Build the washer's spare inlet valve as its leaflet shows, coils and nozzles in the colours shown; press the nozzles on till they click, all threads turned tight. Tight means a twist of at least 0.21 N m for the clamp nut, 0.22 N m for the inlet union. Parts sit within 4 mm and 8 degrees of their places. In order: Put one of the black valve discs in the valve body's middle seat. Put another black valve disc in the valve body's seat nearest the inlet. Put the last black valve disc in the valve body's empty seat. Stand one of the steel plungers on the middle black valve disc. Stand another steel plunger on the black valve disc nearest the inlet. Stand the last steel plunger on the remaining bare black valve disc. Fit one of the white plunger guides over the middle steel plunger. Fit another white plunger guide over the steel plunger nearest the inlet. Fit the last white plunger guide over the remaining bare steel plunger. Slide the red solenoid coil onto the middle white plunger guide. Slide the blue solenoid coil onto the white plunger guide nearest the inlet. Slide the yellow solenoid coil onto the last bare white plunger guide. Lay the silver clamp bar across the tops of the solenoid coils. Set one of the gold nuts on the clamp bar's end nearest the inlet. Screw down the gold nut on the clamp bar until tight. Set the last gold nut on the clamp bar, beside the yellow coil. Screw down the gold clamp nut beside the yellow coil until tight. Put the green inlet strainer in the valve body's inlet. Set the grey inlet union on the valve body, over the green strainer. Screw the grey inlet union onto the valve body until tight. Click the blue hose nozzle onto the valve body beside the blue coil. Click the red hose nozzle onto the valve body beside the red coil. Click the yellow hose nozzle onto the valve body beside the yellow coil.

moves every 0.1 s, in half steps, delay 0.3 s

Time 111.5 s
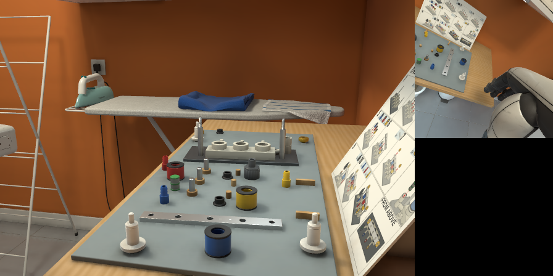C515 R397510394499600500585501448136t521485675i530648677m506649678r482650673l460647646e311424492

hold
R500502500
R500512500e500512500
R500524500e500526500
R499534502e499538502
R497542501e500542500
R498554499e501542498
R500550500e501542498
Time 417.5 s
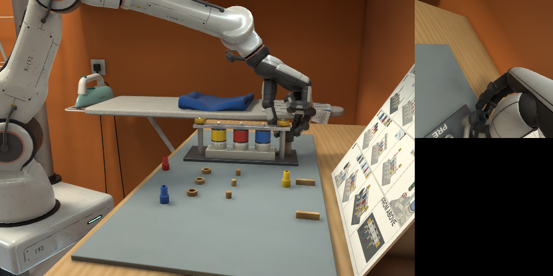C515 R551559490503598481599500515028t519541677i534590679m509590678r486557594l470556584e419473468

R502502501497566501500t503508499i499496499
R500500500497566501500i499496499
R501502498497566501500t503509498i499495499
R501502498497564501500t503509498i499495499m500498500
R501496498497554503500t503510498
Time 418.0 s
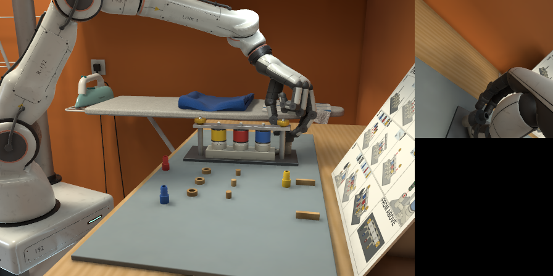C515 R551559490492598483591500459028t521541677i534590678m509590678r486557594l470556584e428478476

R500480500498530504500i499494498m500497499
R498472499499500502500t503510497
R496476498498466499500t503509497i498493498
R494492499498444499500t501503499i499497499m500501500
R494496499501436498500t499498501i500503501
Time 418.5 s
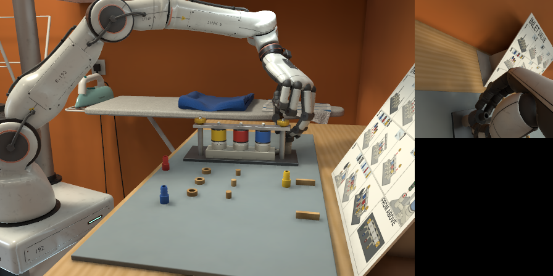C515 R552558490483598488561501421026t522543677i534591679m509590678r486557594l470556584e441489483

R496496500501436498500t498497501i501504501m500502501
R496496500501436498500t497496501i501504501
R495498502502434496500t498497501
R494496499503436497500t499497501
R494496499503438497500
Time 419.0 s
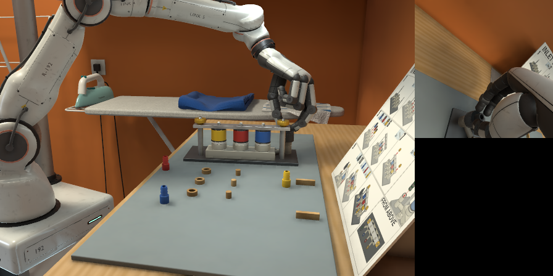C515 R552555490490598481590501457018t523548676i533587677m509588677r486557594l470556584e429479476

R495498497503442497500
R495498497503446499500
R495496496504450500500
R497498497504452500500
R497498497503458499500
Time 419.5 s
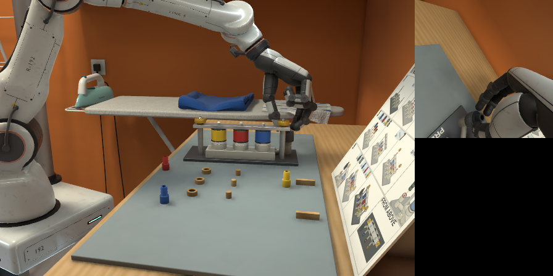C515 R551555490503598478599501515023t521545677i534589678m509589678r486557594l470556584e419473469

R498498499503476499500
hold
hold
R496498498
R496502498
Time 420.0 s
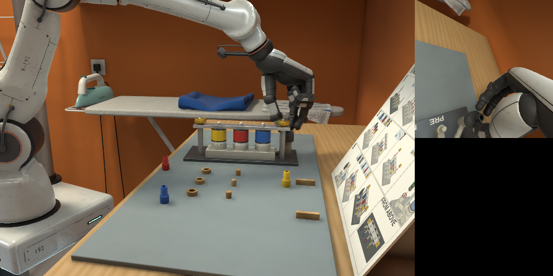C515 R551555490511598481586501552023t521545677i534589678m509589678r486557594l470556584e418472465

R496518498
R496528500500506500500
R497520501500524500500
R499512502500538500500
R500506500500546500500t502503499i500498500
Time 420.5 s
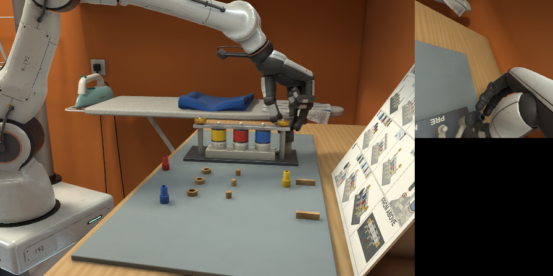C515 R551557490510598482586500551023t521545677i534589678m509589678r486557594l470556584e418472465

R500504500500550500500t502504499i500497500
R500504500498552499500t503505499
R501504498497558501500m500499500
R503504499497564501500t503506499i499496499
R503504499497566501500t503506499
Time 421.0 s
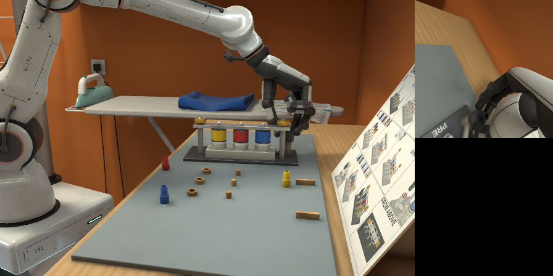C515 R551558490504598481598500520027t520541677i534591678m509589678r486557594l470556584e418472468

R501502498497564501500i498496499
R501504498497564501500t503507499i498495499
R501504498497566501500
R501504498497566501500t503508498m500499499
R501502498498560504500t503509498i499494498
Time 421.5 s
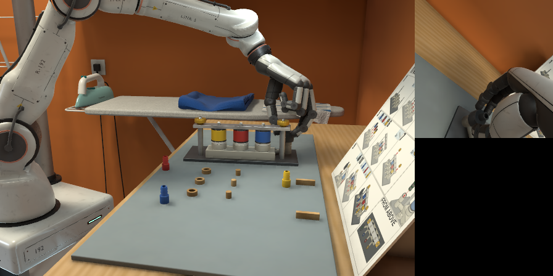C515 R552558490492598482593500463027t521541677i534590679m509589678r486557594l470556584e427477475

R499488497498540504500
R498474499t503509498
R497474501497478501500t503510498i499493498
R496486500498450499500
R494496499500438500500t499499501i501502501m500500501
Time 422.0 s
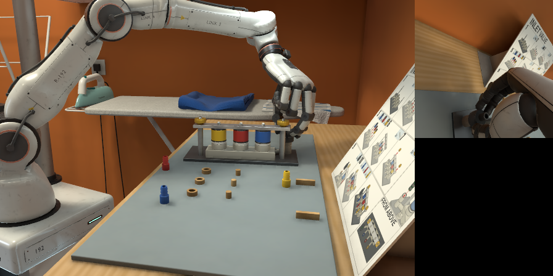C515 R552558490484598488561501421027t521542677i533591679m509589678r486557594l470556584e441489482

R494496499501436498500t498497501i501504501
R494498499502434496500t497496501i501504501
R493496501502436496500t498496501
R494496499503436497500t499497500
R494498499503436499500
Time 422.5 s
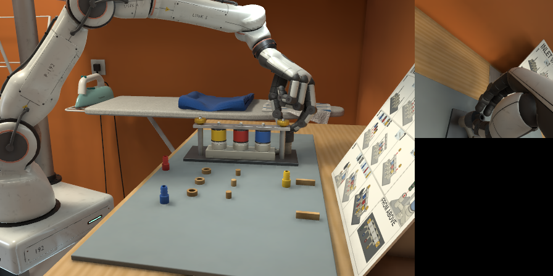C515 R552555490489598481588501452018t523548676i533586678m509588678r486557594l470556584e430480477

R495498497503440499500
R495496497503444497500
R495496497503448497500
R495496496503450497500
R495500496504454500500
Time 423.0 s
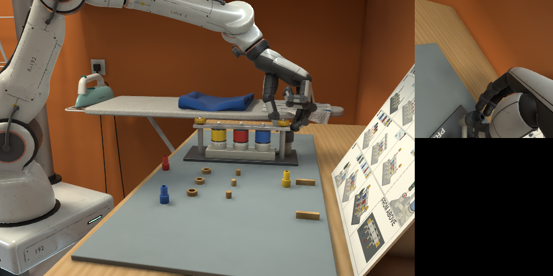C515 R551555490501598478599502510023t521545676i534588678m509588678r486557594l470556584e419473469

R497510497504468500500
R498526499
R498524499502514501500
R498516499502536501500
R500512500500546500500t502502500
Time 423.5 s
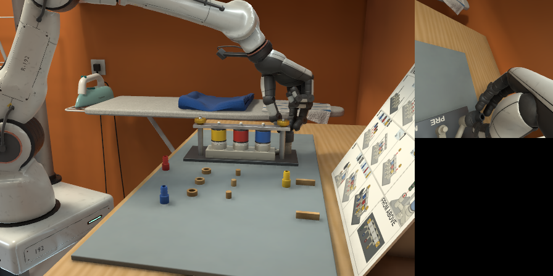C515 R551556490510598481586500551023t521544676i534588678m509588678r486557594l470556584e418472465

R500510500499550502500
R500504500499552502500t503504500
R500504500498556499500t503505500
R500504500498560499500t504506499i499497499m500500499
R501504498497564501500
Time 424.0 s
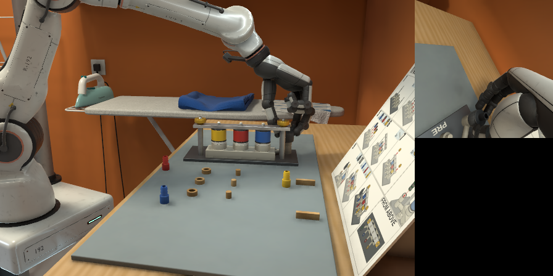C515 R551558490504598481597500524028t519541677i534590678m509589678r486557594l470556584e418472468

R503504499497566501500t504507499i499496499m500499499
R503504499497564501500t504507499
R503504499497564501500t504508499i500495500
R501504498497564501500
R501504498497566501500t505509498i499495499m500498500
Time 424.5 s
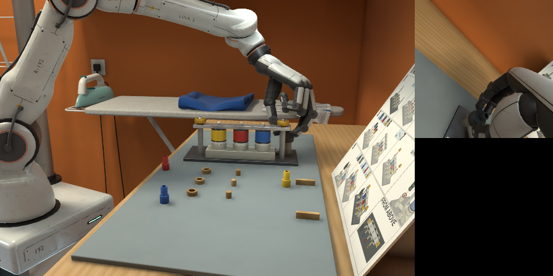C515 R551559490493598482595501468028t520541677i534591678m509590678r486557594l470556584e426477474

R501496498497550503500i499494498
R501480498498526504500t505510498
R498474499499492502500
R496480500498460499500i499494498
R494494499498442499500t499500499i500501500m500501500
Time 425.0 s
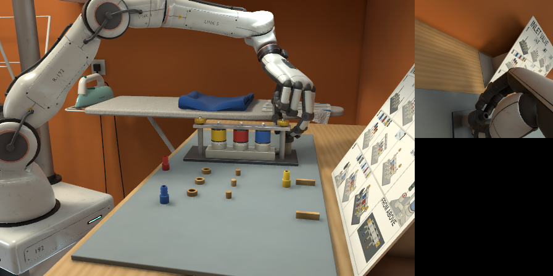C515 R552558490484598488563500422027t521542677i534590679m509589678r486557594l470556584e440488482

R494496499501436498500t497498500i500503501
R494496499501436498500t496496500i500504501
R494496499502436496500t496497501
R493498501503436497500t498497501
R494496499503436497500t499498501
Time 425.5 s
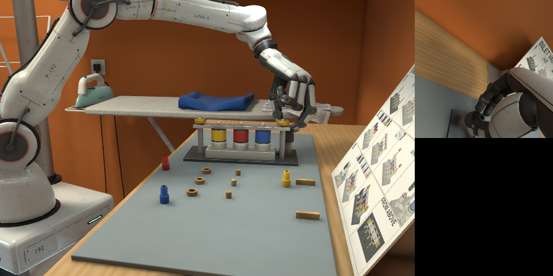C515 R552555490488598482586501448017t524549675i533586677m509589678r486557594l470556584e431480478

R494498499503438497500
R495498497503442499500
R495498497503444499500
R496496498503448497500
R495498497503452497500
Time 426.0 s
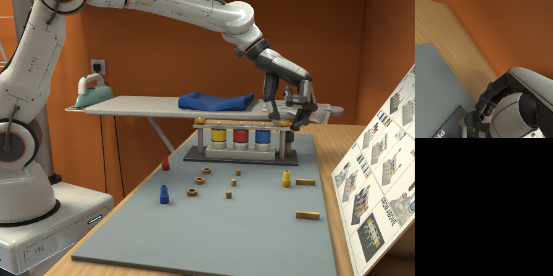C515 R551555490500598478600501506023t521545677i533588678m509589678r486557594l470556584e420473470

R497498497504462500500
hold
R498498499503496499500
hold
hold
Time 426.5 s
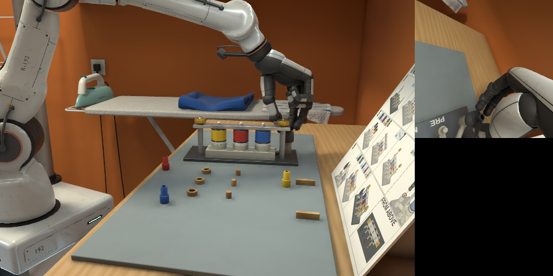C515 R551555490510598481587501550023t521545677i533588678m509589678r486557594l470556584e417472465

R498514499
R498528499502504501500
R498524499501520503500
R500514500499536502500
R500508500500546500500t502503499i500499500
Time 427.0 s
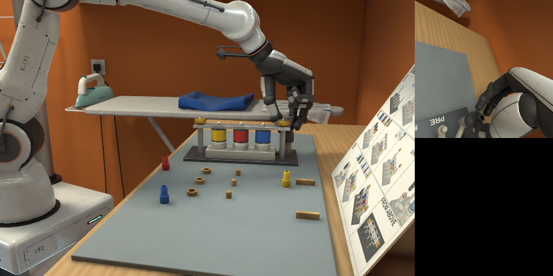C515 R551556490511598482586500551023t521545677i533588678m509589678r486557594l470556584e418472465

R500506500498550499500t503504499m500499500
R501506498498552499500i500498500
R501504498498556499500t503505499m500498500
R503502499497562501500t504505499
R503504499497564501500t504506499i500497499
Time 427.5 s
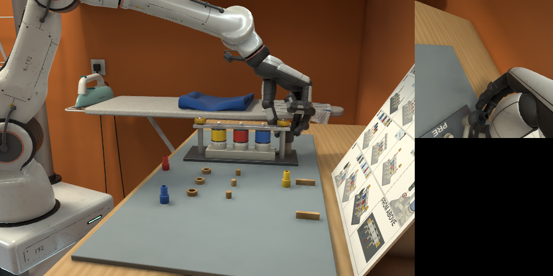C515 R551559490503598480599500517028t519541677i534590678m509590678r486557594l470556584e419473469

R501504498497564501500i499496499m500498499
R501502498497566501500t503507499m500498499
R501504498497564501500t503508499
R501504498497564501500
R501502498497564503500i499495499m500497499
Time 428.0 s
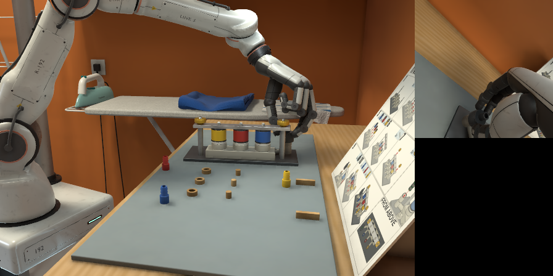C515 R551559490493598482594500465027t521541677i534590678m509590678r486557594l470556584e426477475

R501492498497546503500t503509498
R498476499
R496474500499484502500t504510498i499494498
R496484500500456500500
R496496500498440499500t499498501i500501500m500501501
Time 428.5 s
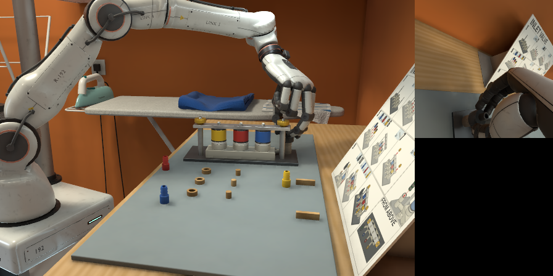C515 R552558490484598488562500421027t521542677i534590679m509590678r486557594l470556584e441488482

R496496500499436497500t497495501i501504501m500502501
R494496499501434498500t496494501
R494496499503434499500
R494498499503434497500t499498500
R494498499503436497500
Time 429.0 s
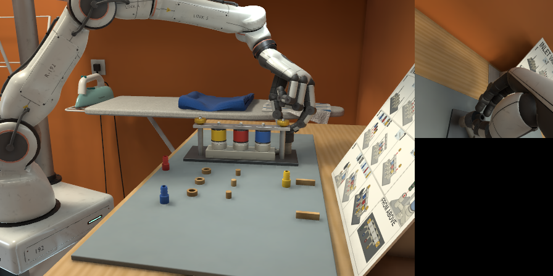C515 R552555490489598481587500450018t523548676i533586677m509588678r486557594l470556584e431480478

R494496499503440497500
R495496497503444497500
R495498497503448497500
R497498497503450499500
R497498497503452499500
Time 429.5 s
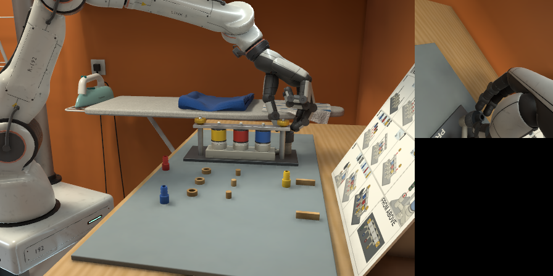C515 R551555490501598478600501509023t521544677i534588678m509588678r486557594l470556584e419473470

R499506497504466500500
R497522497504484500500
R498526499503508499500
R498516499502532501500
R497508501502544501500t502503500
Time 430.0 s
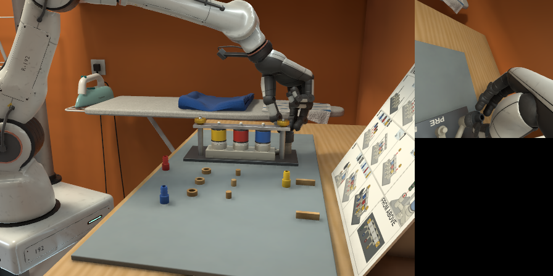C515 R551556490510598481587501550023t521544677i534588678m509589678r486557594l470556584e418472465

R500506500500548500500i499498500
R500506500497550501500t504504500
R500506500497554501500i499497499
R500506500498560499500t504505499i499496499m500500499
R501506498498564499500t505505499
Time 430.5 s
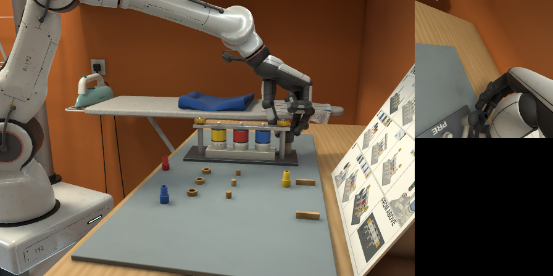C515 R551559490505598481597500526027t519542677i534591678m509589678r486557594l470556584e418472467

R503506499497566501500t505506499i499495499m500499499
R503506499497566501500t505506499
R501506498497566501500m500499500
R501504498497564501500t505507499i499494499
R501506498497564501500
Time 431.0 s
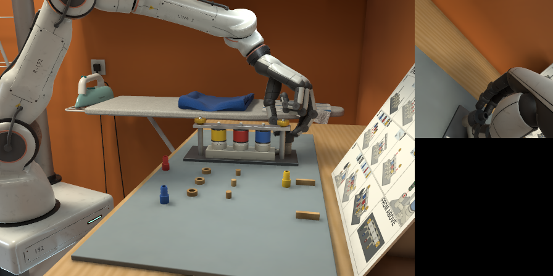C515 R551559490494598481596500471027t520542677i534591679m509589677r486557594l470556584e425476474

R500500500497556501500t505508498i499493498
R500484500498532504500
R498474499499500502500t506509498m500499500
R496478500498466499500i499492498
R493492501498444499500t500502500i500496499
